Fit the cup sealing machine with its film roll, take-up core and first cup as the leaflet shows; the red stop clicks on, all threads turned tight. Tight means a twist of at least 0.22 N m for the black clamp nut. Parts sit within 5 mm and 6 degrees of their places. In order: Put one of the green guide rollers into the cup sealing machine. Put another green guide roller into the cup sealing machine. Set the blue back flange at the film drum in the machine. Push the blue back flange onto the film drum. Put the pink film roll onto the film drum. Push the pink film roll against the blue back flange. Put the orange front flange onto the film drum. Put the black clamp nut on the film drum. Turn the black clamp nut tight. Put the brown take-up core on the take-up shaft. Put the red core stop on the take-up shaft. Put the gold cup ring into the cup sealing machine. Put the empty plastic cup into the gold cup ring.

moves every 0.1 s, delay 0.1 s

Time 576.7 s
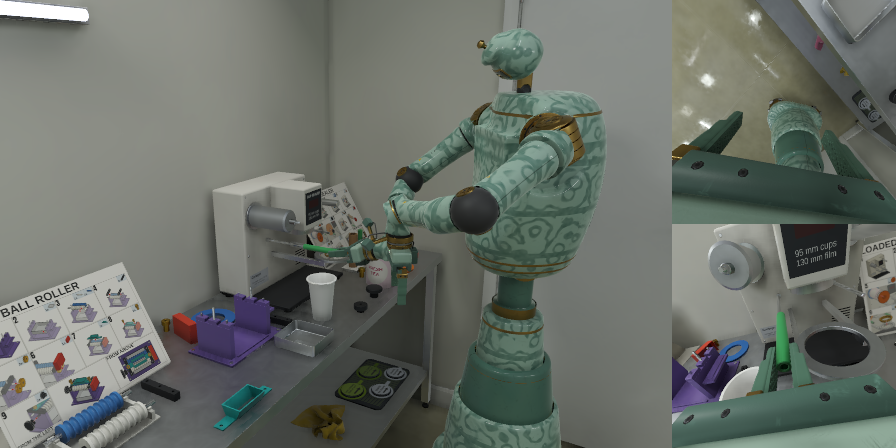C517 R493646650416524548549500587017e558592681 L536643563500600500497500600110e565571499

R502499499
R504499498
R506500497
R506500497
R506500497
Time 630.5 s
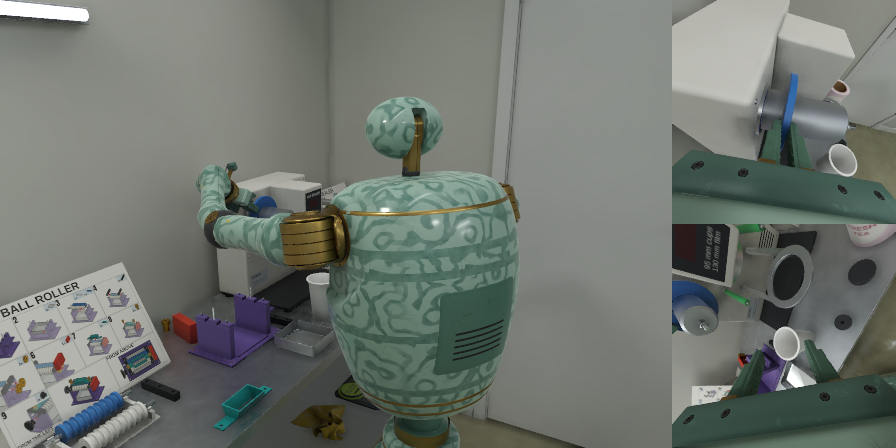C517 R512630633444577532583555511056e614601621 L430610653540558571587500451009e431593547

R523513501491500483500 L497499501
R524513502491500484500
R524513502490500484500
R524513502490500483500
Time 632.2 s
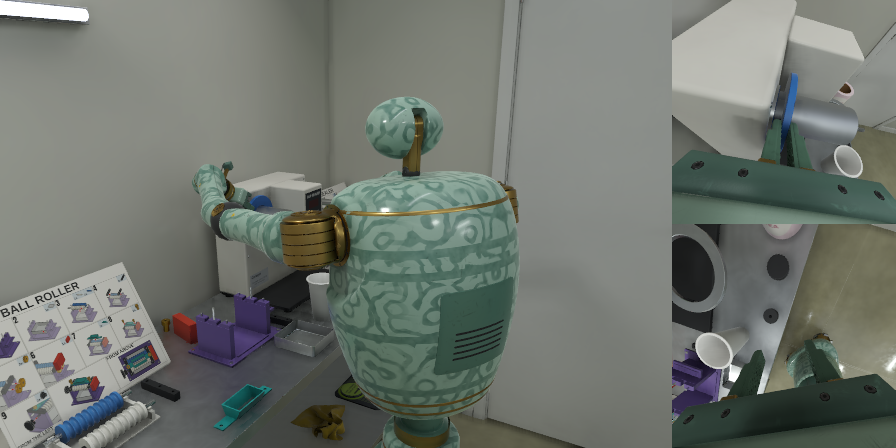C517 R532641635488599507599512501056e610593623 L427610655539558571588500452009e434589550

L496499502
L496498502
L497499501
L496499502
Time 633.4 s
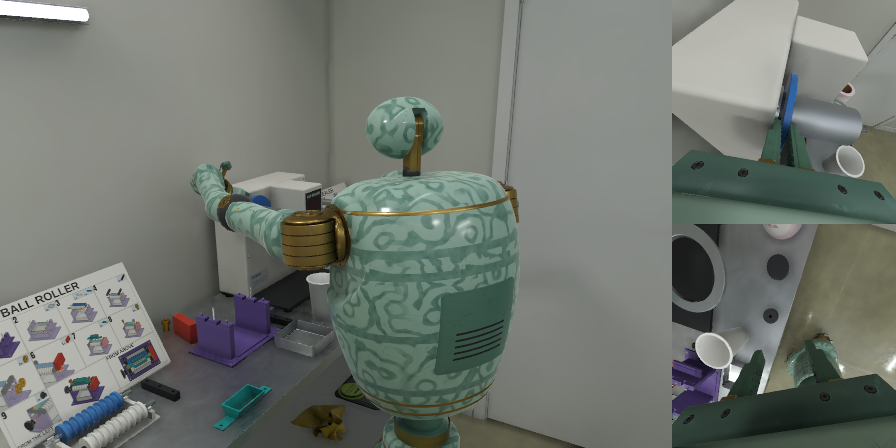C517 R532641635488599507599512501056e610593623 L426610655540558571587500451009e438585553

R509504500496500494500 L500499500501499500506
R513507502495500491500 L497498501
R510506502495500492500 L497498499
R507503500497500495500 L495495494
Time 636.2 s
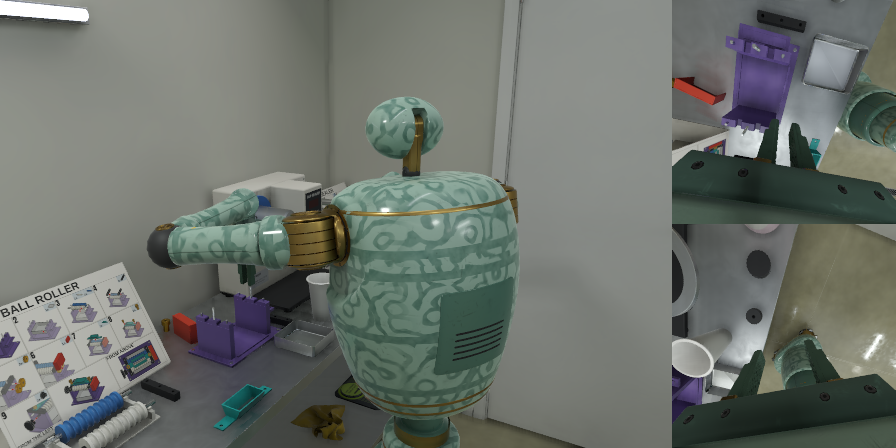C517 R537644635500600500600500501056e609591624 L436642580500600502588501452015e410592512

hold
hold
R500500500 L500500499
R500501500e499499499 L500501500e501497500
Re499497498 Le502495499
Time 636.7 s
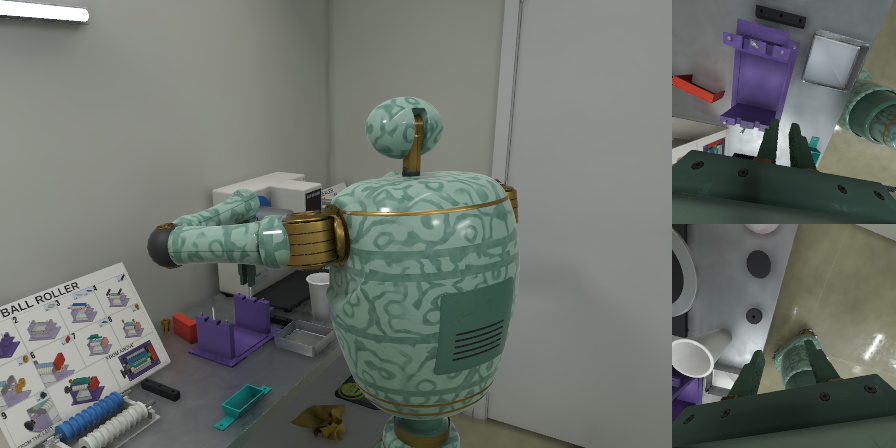C517 R537644635500600500600500501056e609591624 L436643579500600501587500452015e410592512

Re499494497 Le503493499
Re499493496 Le504493498
Re499492495 Le505492498
Re498491494 Le505492498
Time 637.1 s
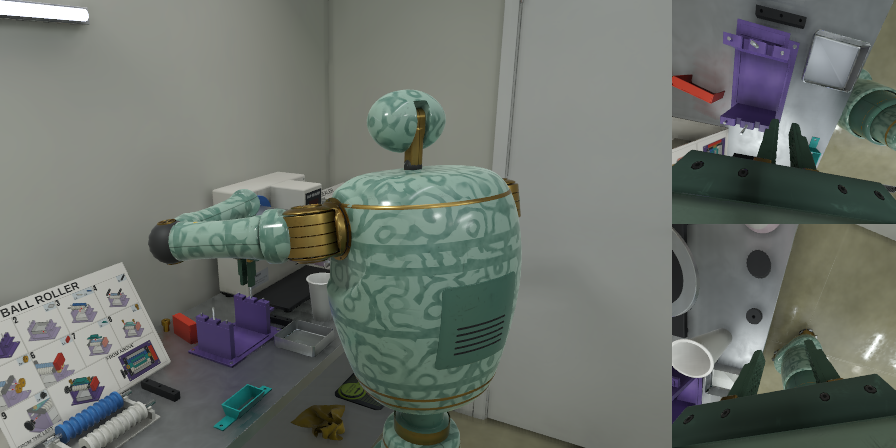C517 R537644635500600500600500501056e609589623 L436643579500600500587500451015e411589512

Re498491494 Le505491498
R500499500e498492495 L501499499e505492498
Re499494496 Le504494498
hold
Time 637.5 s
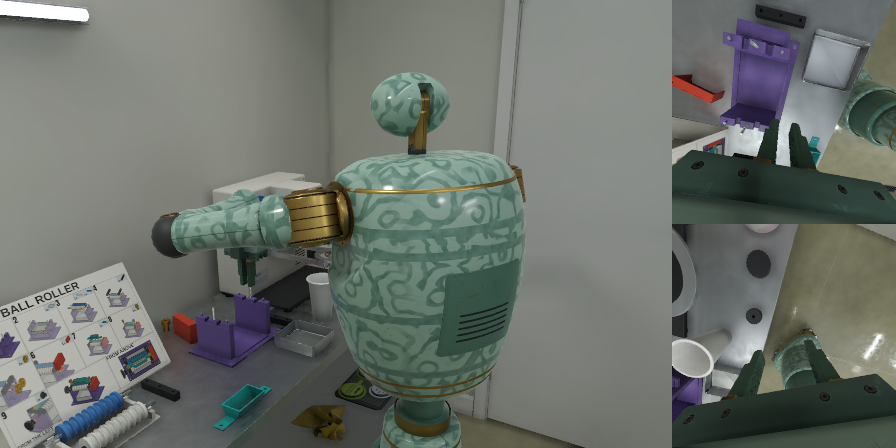C517 R537644635500600500600500501056e608585620 L436643579500600500587500451015e413585511

hold
hold
hold
hold
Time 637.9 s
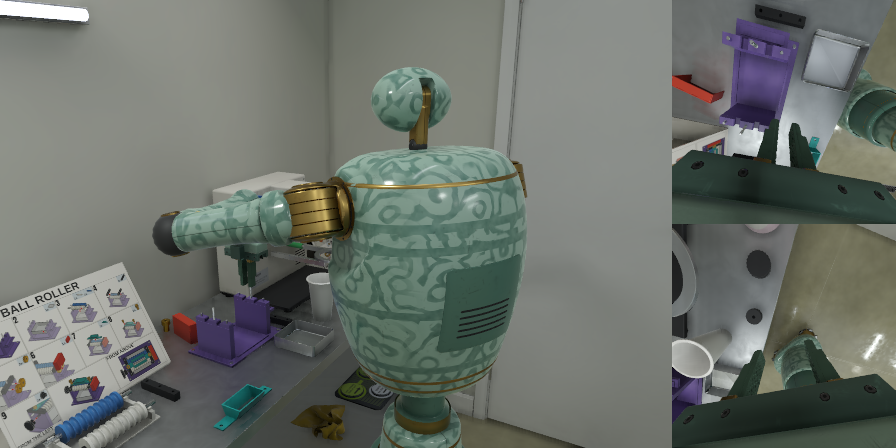C517 R537644635500600500600500501056e608585620 L436643579500600500587500452015e414585511

hold
hold
B500497502
B502491507
B504482513
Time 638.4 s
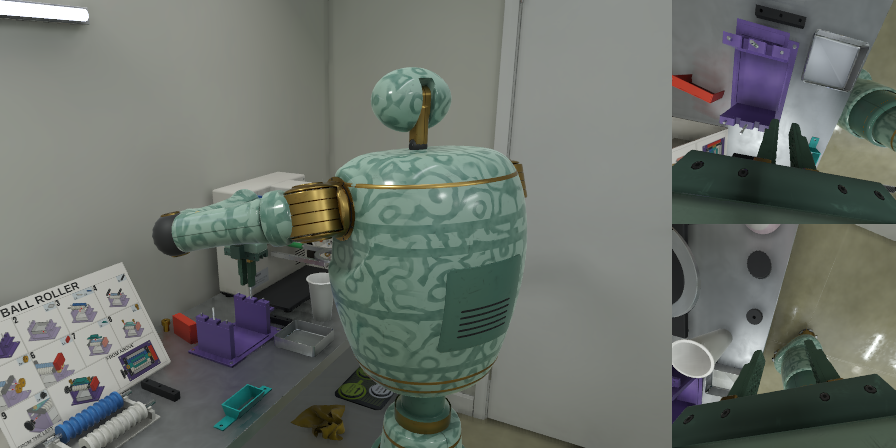C517 R537644636500600500600500501056e608585620 L437643579500600501588500452015e414585510

B506473519
R502500501 B508465525
B510458531
B511452536
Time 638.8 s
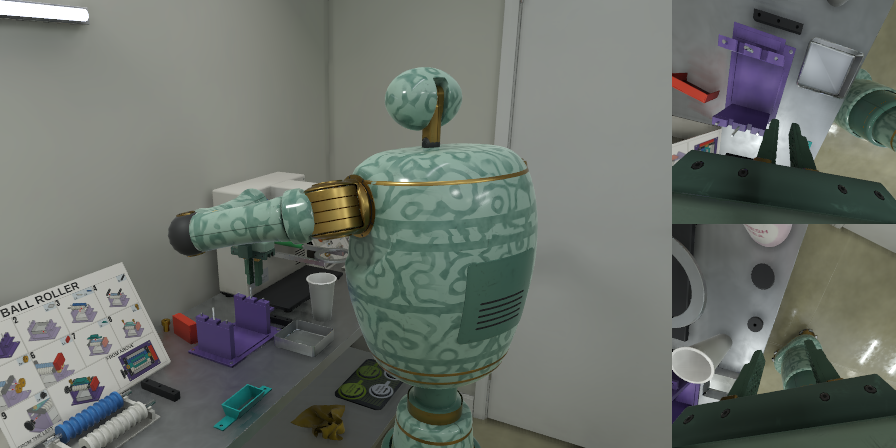C517 R539644644500600500600500508056e610585631 L442643581500600501591500457015e422585511

B513446540
B515440544
B516436547
B517434549
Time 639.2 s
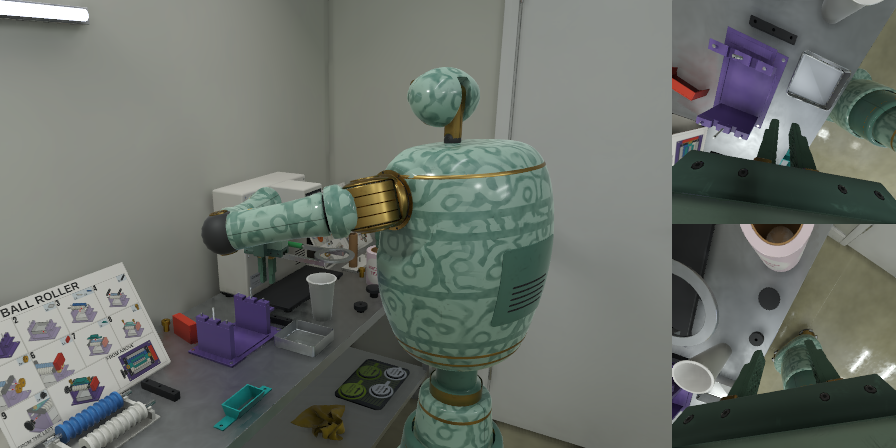C517 R539644659500600500598500520056e611585654 L451643585500600501595500469015e439585513

B517432550
B517431550
B517433549
B516435548
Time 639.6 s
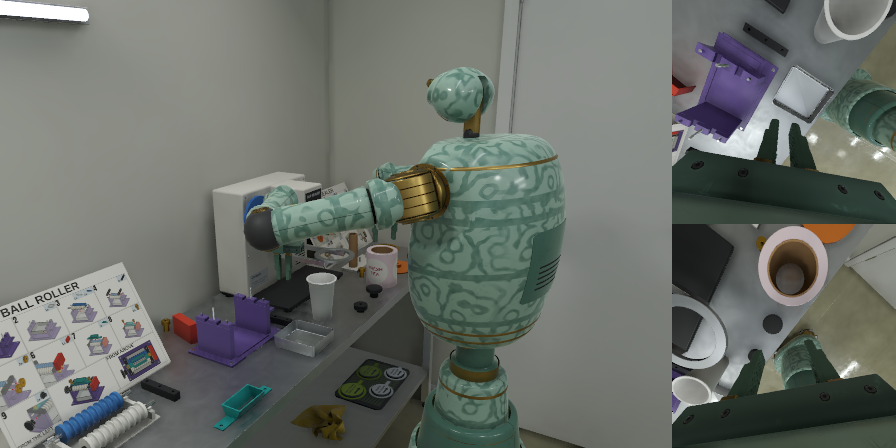C517 R538644677500600500594500534056e610585682 L461643591500600501599500483015e460585518

L499500499 B515438546
B515441543
B513446539
B511453535
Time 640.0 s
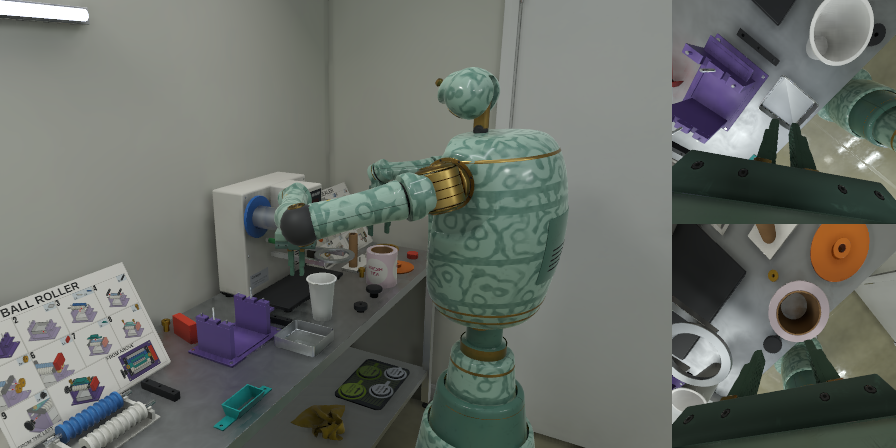C517 R534644694500600500589500546056e605585709 L469643598500600500600500496015e478585525

B509460529
B508467524
B506475518
B503484512
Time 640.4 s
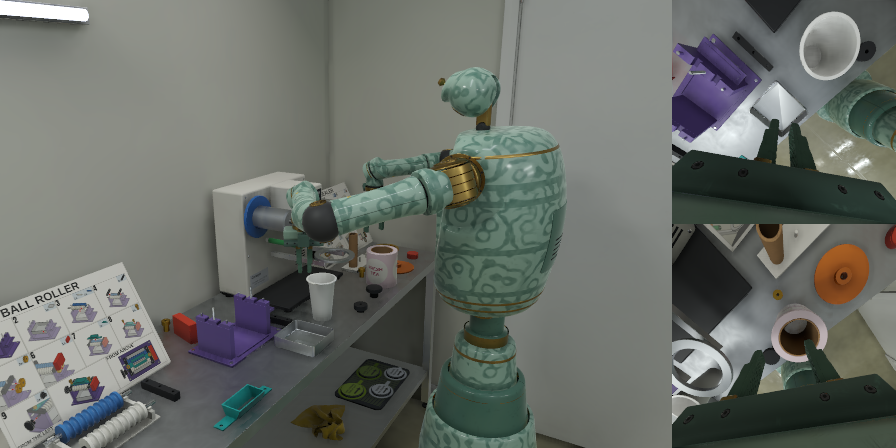C517 R530644703500600500585500553056e599585726 L474643603500600500600500505015e489585531

hold
hold
hold
hold
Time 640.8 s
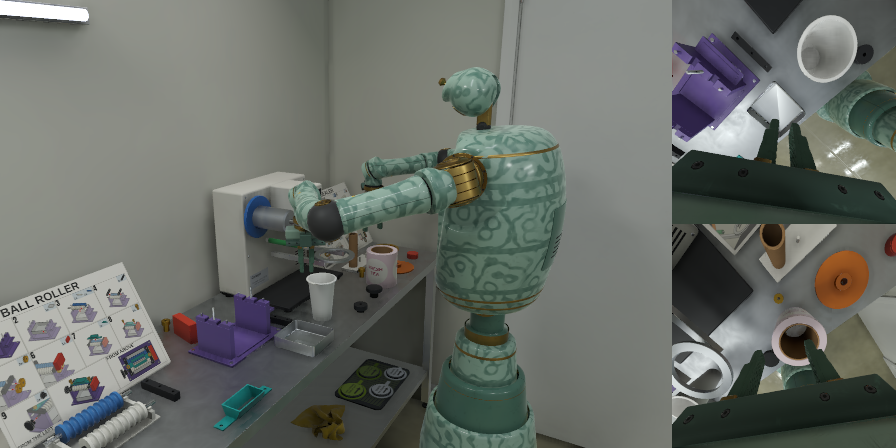C517 R530644704500600500584500555056e598585730 L475643603500600500600500506015e492585533

hold
hold
hold
hold
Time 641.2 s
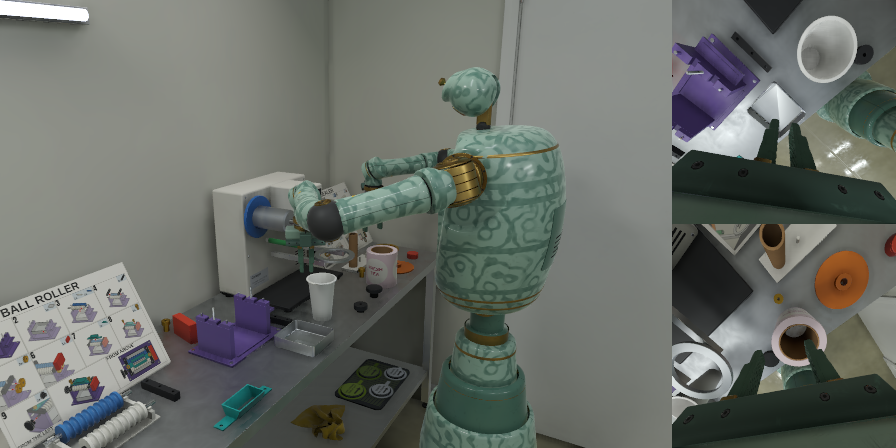C517 R530644705500600500584500554056e598585730 L475643603500600500600500506015e492585533

hold
R499501496500501500488
R497503491
R495508485500502500500
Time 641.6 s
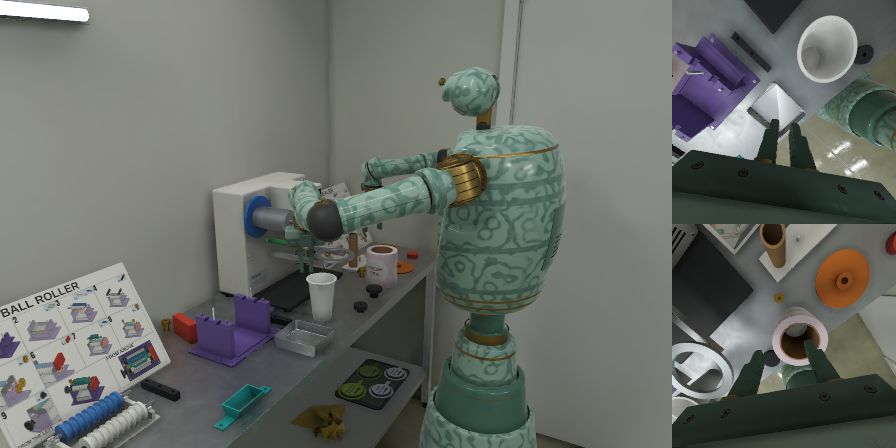C517 R529644704500600500584500554044e597585729 L475643603500600500600500506015e492585533

R494513483500502500500
R495518485500502500500
R497521489
R499521495
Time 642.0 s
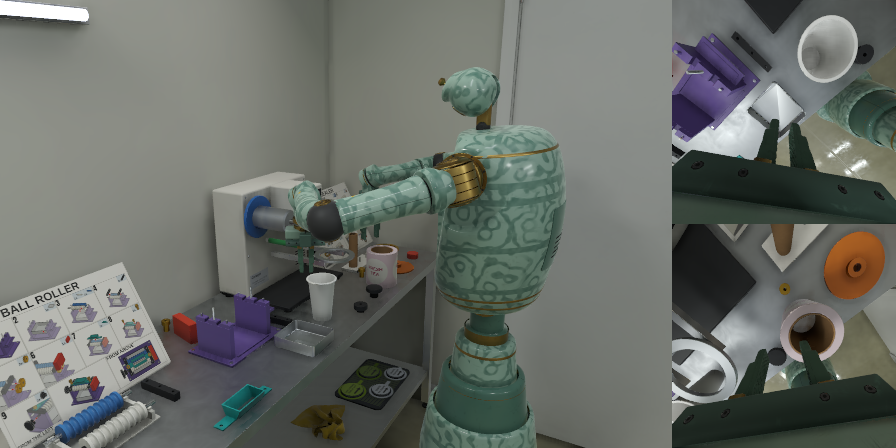C517 R527651697500600500586500551044e593588727 L475643603500600500600500506015e492585533

R500519498
R500514500
R500509500
hold
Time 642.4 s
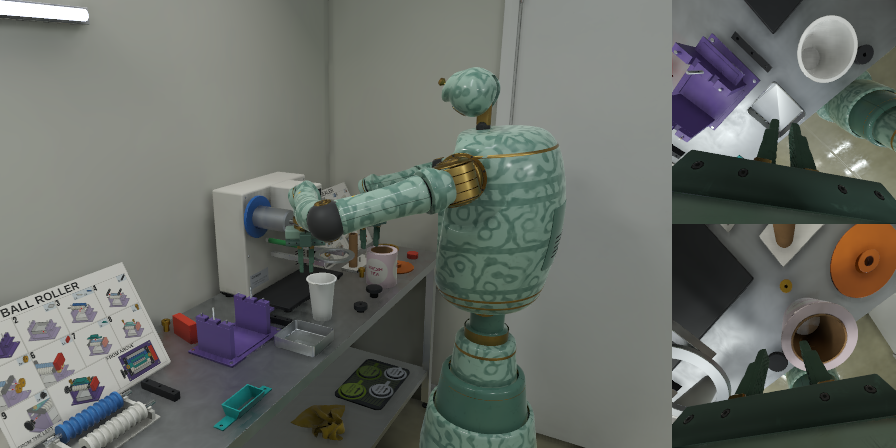C517 R527658697500600500586500551044e593593725 L475643603500600500600500506015e492585533

hold
hold
R501500500500500500497
R501502500
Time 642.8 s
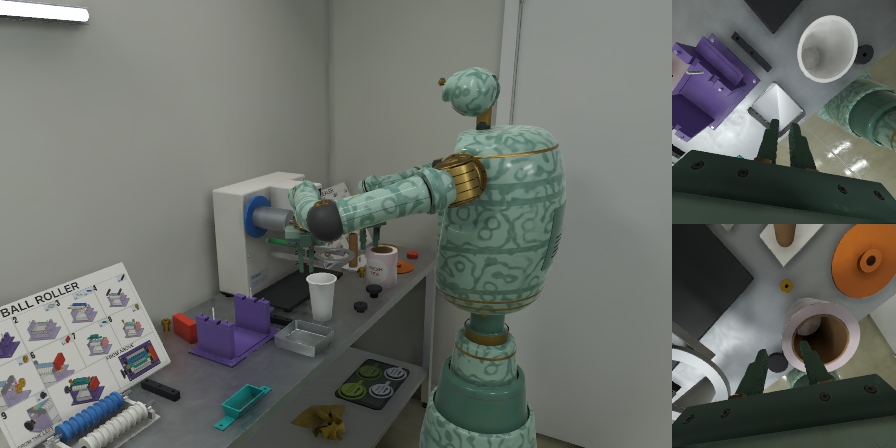C517 R527659697500600500586500551043e593593725 L475643603500600500600500506015e492585533

R502503499
R503504499
R503504499500501500495
R503504499
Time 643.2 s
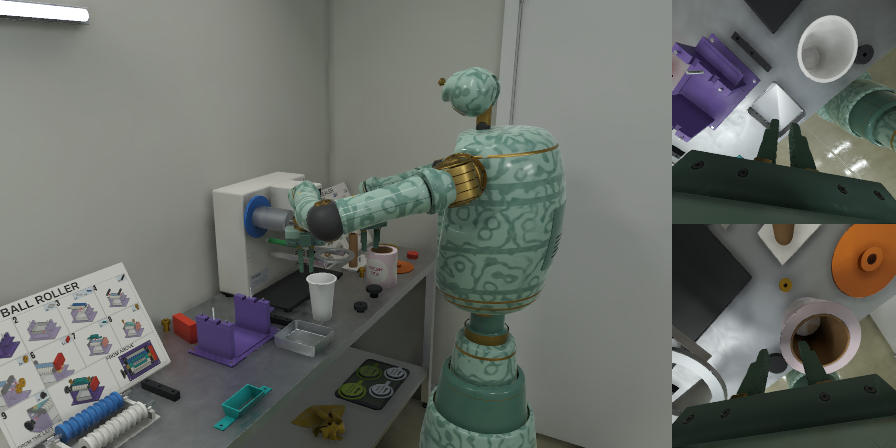C517 R528660696500600500586500551036e593594725 L475643603500600500600500506015e492585533

R503504499501500500500
R503505499
R502505499500500500497
R501505499
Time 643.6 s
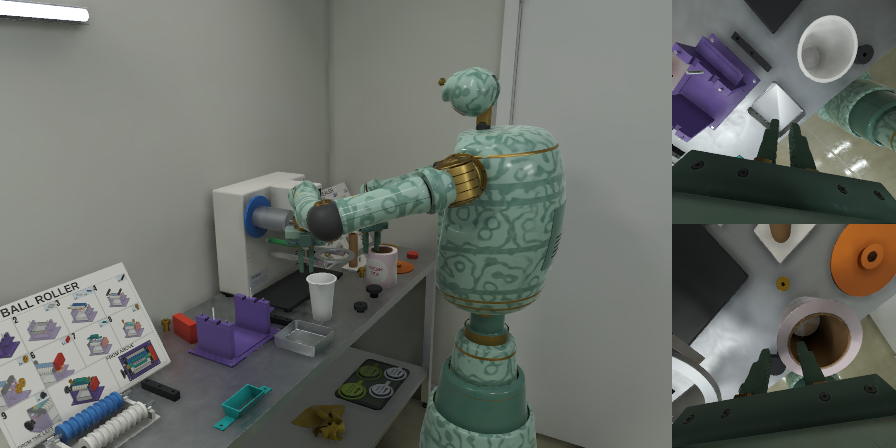C517 R529662696500600500586500551033e594595725 L475643603500600500600500506015e492585533

R501505499
R501505500
R500505500
R500505500
